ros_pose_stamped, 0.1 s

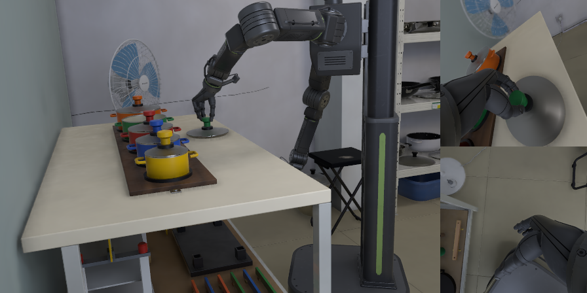R 276 -276 442, 27 73 -63, 10 -68 -73, 81, tips 13 -10 103, 18 89 104, 3 90 105, -11 90 102, -24 88 86. L 480 195 908, -1 1 -100, -84 54 2, 28, tips 13 -18 104, 20 -59 105, 5 -59 105, -8 -34 49, -18 -34 44. Base. Camera 54 1670 1177, 25 -94 -24, -97 -24 -6
right_pose: {position: {x: 0.2757, y: -0.2761, z: 0.4417}, orientation: {x: -0.904, y: 0.010, z: -0.144, w: 0.403}}
right_gripper: {position: 0.0806}
right_thumb: {thumb_x: 0.0125, thumb_y: -0.0104, thumb_z: 0.1033}
right_index: {index_x: 0.0177, index_y: 0.0890, index_z: 0.1043}
right_middle: {middle_x: 0.0033, middle_y: 0.0897, middle_z: 0.1053}
right_ring: {ring_x: -0.0105, ring_y: 0.0899, ring_z: 0.1022}
right_little: {little_x: -0.0237, little_y: 0.0879, little_z: 0.0857}
left_pose: {position: {x: 0.4805, y: 0.1952, z: 0.9084}, orientation: {x: 0.481, y: -0.877, z: -0.009, w: 0.002}}
left_gripper: {position: 0.0277}
left_thumb: {thumb_x: 0.0129, thumb_y: -0.0184, thumb_z: 0.1044}
left_index: {index_x: 0.0196, index_y: -0.0586, index_z: 0.1053}
left_middle: {middle_x: 0.0049, middle_y: -0.0589, middle_z: 0.1047}
left_ring: {ring_x: -0.0081, ring_y: -0.0338, ring_z: 0.0491}
left_little: {little_x: -0.0178, little_y: -0.0336, little_z: 0.0441}
base: {forward: 0.0000, left: 0.0000, turn_left: 0.000}

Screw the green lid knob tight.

right_pose: {position: {x: 0.2759, y: -0.2763, z: 0.4412}, orientation: {x: -0.904, y: 0.010, z: -0.144, w: 0.402}}
right_index: {index_x: 0.0178, index_y: 0.0890, index_z: 0.1043}
right_ring: {ring_x: -0.0106, ring_y: 0.0899, ring_z: 0.1022}
left_pose: {position: {x: 0.4815, y: 0.1952, z: 0.9018}, orientation: {x: 0.284, y: -0.959, z: -0.005, w: 0.000}}
left_gripper: {position: 0.0131}
left_thumb: {thumb_x: 0.0149, thumb_y: -0.0394, thumb_z: 0.0984}
left_index: {index_x: 0.0187, index_y: -0.0466, index_z: 0.1023}
left_middle: {middle_x: 0.0043, middle_y: -0.0488, middle_z: 0.1017}
left_ring: {ring_x: -0.0081, ring_y: -0.0348, ring_z: 0.0475}
left_little: {little_x: -0.0177, little_y: -0.0344, little_z: 0.0431}
base: {forward: 0.0000, left: 0.0001, turn_left: 0.000}
